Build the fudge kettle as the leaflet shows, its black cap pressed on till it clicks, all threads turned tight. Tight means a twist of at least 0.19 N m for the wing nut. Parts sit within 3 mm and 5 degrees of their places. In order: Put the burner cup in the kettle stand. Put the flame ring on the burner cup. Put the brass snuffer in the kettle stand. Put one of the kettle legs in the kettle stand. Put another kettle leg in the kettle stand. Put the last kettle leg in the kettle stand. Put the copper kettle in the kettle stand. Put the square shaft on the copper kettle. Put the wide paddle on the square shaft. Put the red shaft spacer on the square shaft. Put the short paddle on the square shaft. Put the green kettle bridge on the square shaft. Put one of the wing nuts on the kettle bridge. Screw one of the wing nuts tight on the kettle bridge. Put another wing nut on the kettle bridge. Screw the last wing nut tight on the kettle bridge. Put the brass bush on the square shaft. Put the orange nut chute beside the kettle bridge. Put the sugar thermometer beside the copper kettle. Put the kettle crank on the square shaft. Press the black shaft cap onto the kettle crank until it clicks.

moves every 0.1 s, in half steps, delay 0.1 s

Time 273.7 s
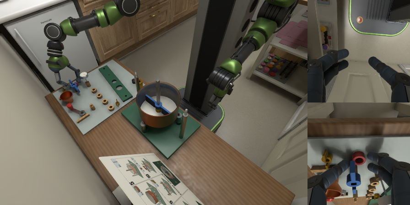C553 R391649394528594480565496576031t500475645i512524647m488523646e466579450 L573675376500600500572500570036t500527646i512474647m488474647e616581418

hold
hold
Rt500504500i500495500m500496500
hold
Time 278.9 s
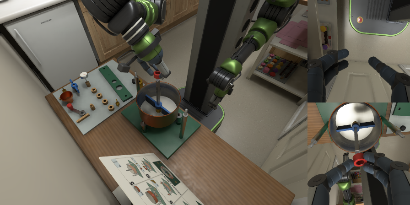C553 R498586341522594526431496572017t500483645i512517647m488515646e494572413 L573675376500600500572500570036t500527646i512474647m488474647e616581418

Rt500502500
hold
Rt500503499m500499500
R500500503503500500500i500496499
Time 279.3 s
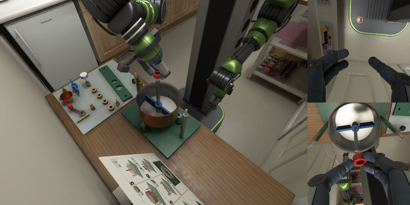C553 R498586341522594526431496572017t500482645i512517647m488515646e494572413 L573675376500600500572500570036t500527646i512474647m488474647e616581418

R499506496519500494500
R498512486533498490500t500502500
R498516486529498491500t500501500i500497499
R499516493m500501500
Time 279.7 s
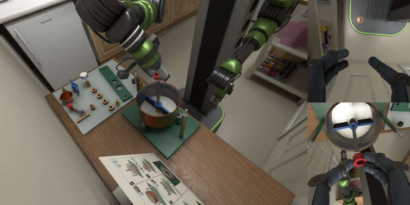C553 R498587340525590537430490571016t500483645i512517647m488515646e493569410 L573675376500600500572500570036t500527646i512474647m488474647e616581418

R500516500504500499500
R501514504i500498499
R501510504
R501506504
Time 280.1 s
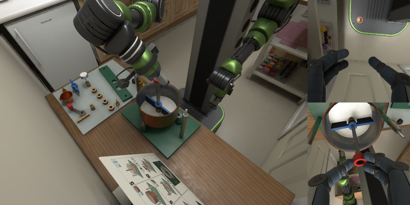C553 R498590339526588541430488570017t500482646i512517647m488516646e493567407 L573675376500600500572500570036t500527646i512474647m488474647e616581418

Rt500501500
hold
Ri500498500
hold
